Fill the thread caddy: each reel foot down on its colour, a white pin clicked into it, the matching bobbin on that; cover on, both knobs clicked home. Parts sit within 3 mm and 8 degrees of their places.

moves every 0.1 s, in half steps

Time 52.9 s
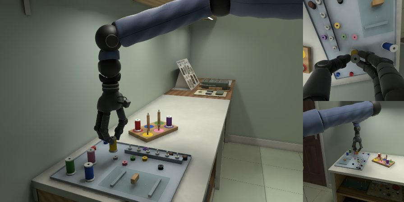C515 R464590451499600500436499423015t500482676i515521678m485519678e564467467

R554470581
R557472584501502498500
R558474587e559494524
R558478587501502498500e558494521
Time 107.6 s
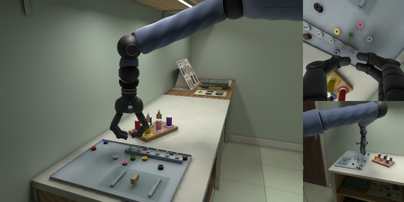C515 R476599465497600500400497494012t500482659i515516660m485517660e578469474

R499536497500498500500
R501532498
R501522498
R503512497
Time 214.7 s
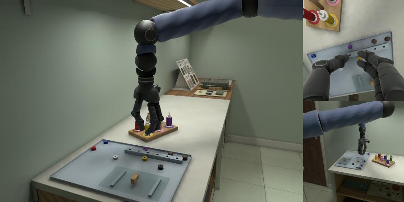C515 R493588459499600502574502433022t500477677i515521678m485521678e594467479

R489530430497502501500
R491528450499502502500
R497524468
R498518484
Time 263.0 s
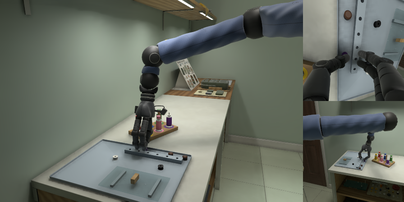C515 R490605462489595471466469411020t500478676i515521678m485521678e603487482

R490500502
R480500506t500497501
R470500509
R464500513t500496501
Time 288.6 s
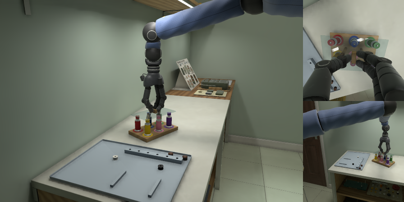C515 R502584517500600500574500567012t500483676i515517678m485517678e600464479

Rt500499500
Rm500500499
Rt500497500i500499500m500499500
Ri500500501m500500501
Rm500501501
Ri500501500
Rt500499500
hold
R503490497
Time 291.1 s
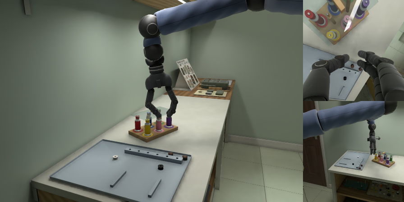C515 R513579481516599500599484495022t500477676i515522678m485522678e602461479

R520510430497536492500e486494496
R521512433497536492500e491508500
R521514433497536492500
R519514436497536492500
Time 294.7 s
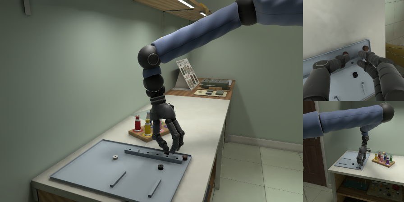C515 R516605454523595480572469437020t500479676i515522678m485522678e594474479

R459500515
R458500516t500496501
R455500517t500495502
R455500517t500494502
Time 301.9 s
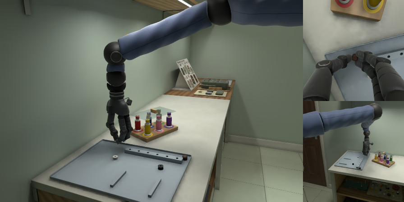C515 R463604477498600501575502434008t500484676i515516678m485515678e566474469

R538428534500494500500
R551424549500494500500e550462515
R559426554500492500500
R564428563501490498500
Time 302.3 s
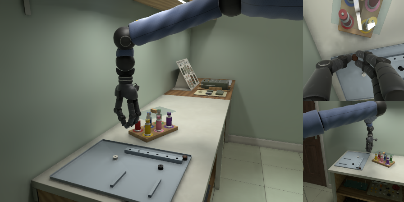C515 R473588487498600501579503439008t500485676i515516678m485515678e578465473

R566434564499490497500
R569438567499492497500
R571444568501492498500
R573450572501490498500e554484511
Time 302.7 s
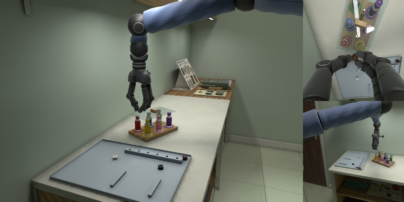C515 R488576501498600501583502444008t500485676i515516678m485515678e592461477

R573458572501490498500e551488509
R570472570501492498500e544498509
R566488564501492498500e538506508
R554506550501492498500
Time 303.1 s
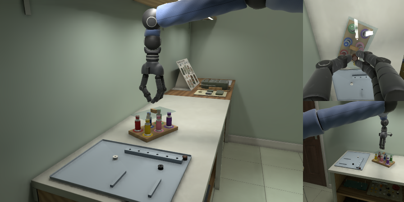C515 R502570516498600500587502450008t500485676i515516678m485515678e604459479

R539522535500492500500
R524534519
R513536510503496499500
R505528502503498499500
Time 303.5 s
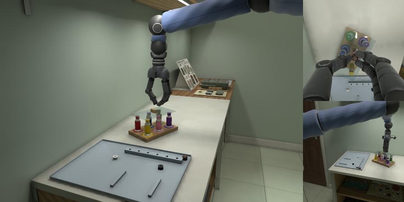C515 R508576521498600500588502453008t500485676i515516678m485515678e607463480

R501518498
R502508496
R502502496
hold
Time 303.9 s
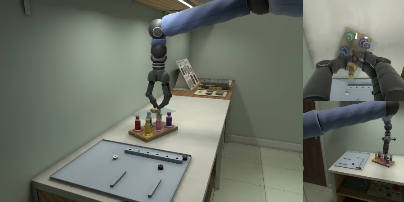C515 R508580522499600501589502454008t500485676i515516678m485515678e607464480

hold
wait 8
R503498499
R501500503
R502500505
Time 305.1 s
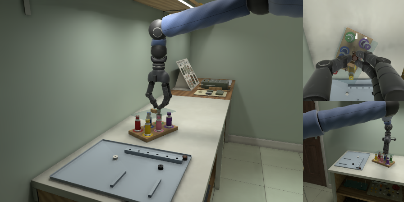C515 R508581523498600501589502454008t500485676i515516678m485515678e607464480

R500500504
R500500504
R501500503
R502500501
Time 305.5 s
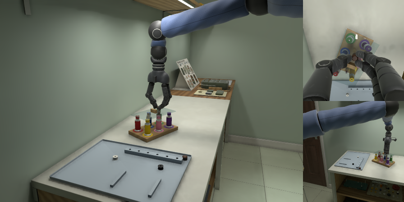C515 R508582524499600501589502454008t500485676i515516678m485515678e606465480

R503504499
R501506498
R501508498
R502508496
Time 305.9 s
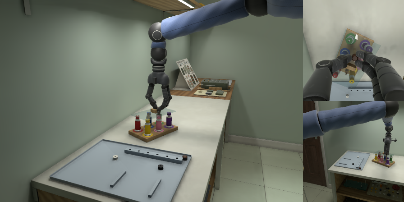C515 R508584524498600501589502454008t500485676i515516678m485515678e605466480

R502508496
R502496496
hold
hold
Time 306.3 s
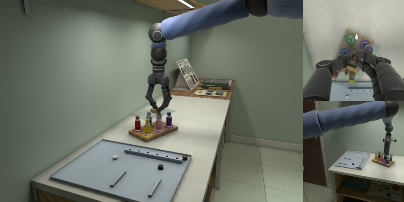C515 R508584524498600501589502454008t500485676i515516678m485515677e605466480

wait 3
Rt500504498
Rt500502499i500498499m500499499
Rt500499500i500501500m500501500
Rt500498500i500502500m500502500
Rt500497500i500503500m500503500
Rt500497500i500503500m500503500
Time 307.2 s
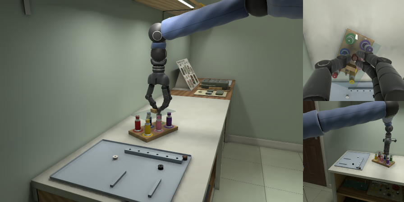C515 R508584524498600501589502454012t500482676i515518678m485516677e606466480

hold
Rt500498500i500501500m500502500
Rt500498500
R501486498
R501474498
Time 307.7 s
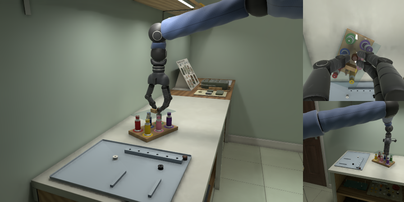C515 R508584524498600501589502454018t500479676i515520678m485519677e606466480

R504468495
R510472493
R518480488
R530490482
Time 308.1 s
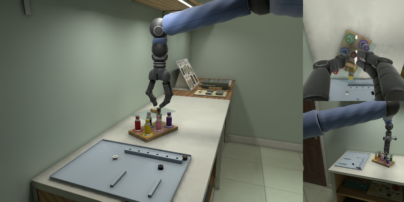C515 R509579524498600501589502454018t500479676i515520678m485519677e609464481

R531498483
R526502485
R513502490
hold
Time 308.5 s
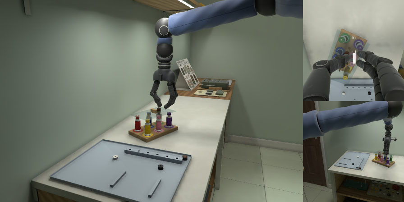C515 R515580521498600501589502454018t500479676i515520678m485519677e615465482

hold
hold
hold
R503498497
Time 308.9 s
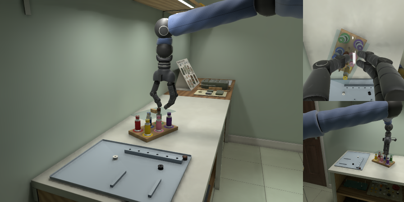C515 R515580521498600501589502454018t500479676i515520678m485519677e615465481

R502500496
R502504496
R501504498
R502504496
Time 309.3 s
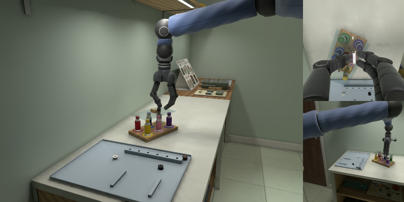C515 R515581521498600501589502454017t500480676i515520678m485519677e615466482

R502508496t500499501m500501501
R503510497
R503512497
R503512497t500497502
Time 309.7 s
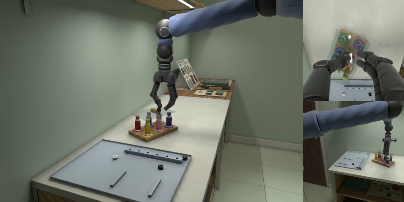C515 R515581521497600502589503454017t500481675i515520678m485520678e615466482

Rt500496502
hold
hold
R503498497t500495503
R504486495t500494503
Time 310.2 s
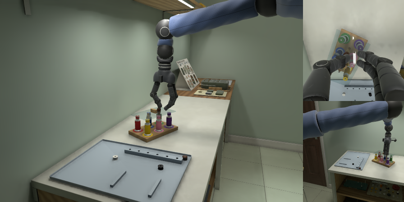C515 R515581521497600501589503454018t500480676i515520678m485520678e615466482

R502476495499502497500
R502468490497504497500t500498500e486486496
R505468474498508495500t500502499e486486496
R510478458496510494500t500502498i500502500m500501499e488490497
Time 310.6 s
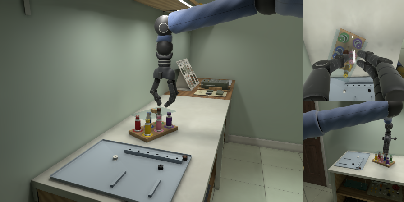C515 R515576519499600500587500451022t500476678i515520678m485520678e615464481

R516488439495514491500t500501499m500501500
R520496424495516491500m500501500
R523502407493518490500
R525506398491518490500
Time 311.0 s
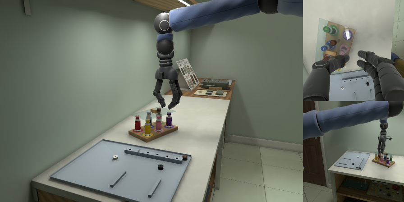C515 R518575507504600497582495443022t500477677i515521678m485521678e617464481

R525508393491518490500
R525512393491518490500e504506502
R527514394491518492500e504508502
R528516392491520492500e505512502
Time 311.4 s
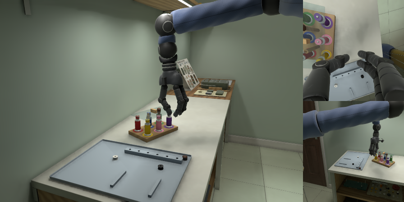C515 R524578482510599491572486432022t500477677i515521678m485521678e619465482

R527518394491520492500e503518503
R525520393490518493500e501516503
R526522396488518493500
R526524400488518493500
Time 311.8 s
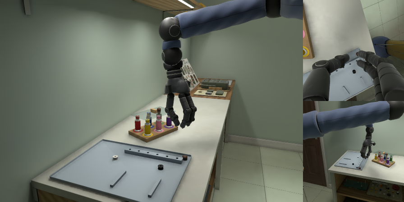C515 R529582464513598485563480425022t500477677i515521678m485521678e621468482

R521526413490518493500
R516524428489516495500
R514524449491514496500
R510524467493512497500
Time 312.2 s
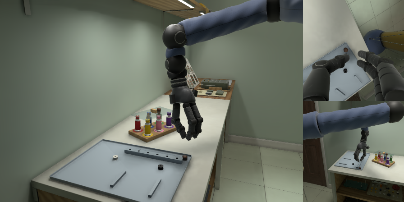C515 R533588446516596476551471419022t500477677i515521678m485521678e621472483

R505520483
R501514492e496506500
R500508496e496502500
R502504496e500498500
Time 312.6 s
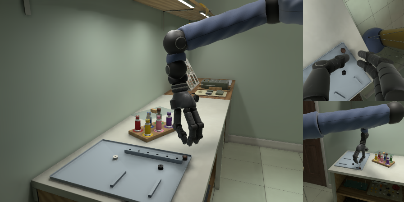C515 R533592444516595474549469418022t500477677i515521678m485521678e620473483

Re500504500
R501498498
hold
hold
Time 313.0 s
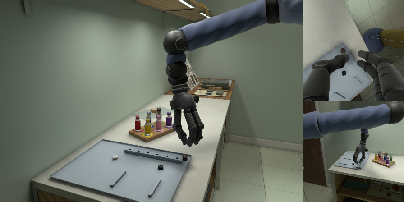C515 R533593444516595474549469418022t500477677i515521678m485521678e620473483

R502508496
R502522496
R501536498
R501540498
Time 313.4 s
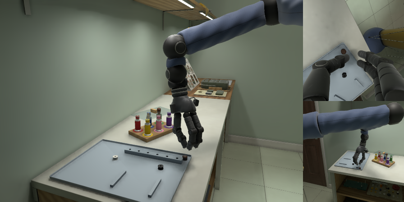C515 R533597444516595474549469418022t500477677i515521678m485521678e619475483

R501536498
R501524498
R503514497
R502508496
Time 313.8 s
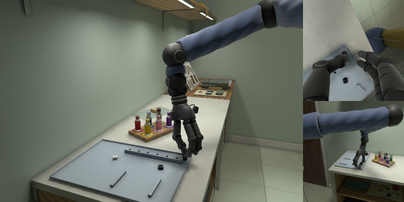C515 R533604444516595474549469418022t500477677i515521678m485521678e617477483

hold
hold
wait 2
R501500498
hold
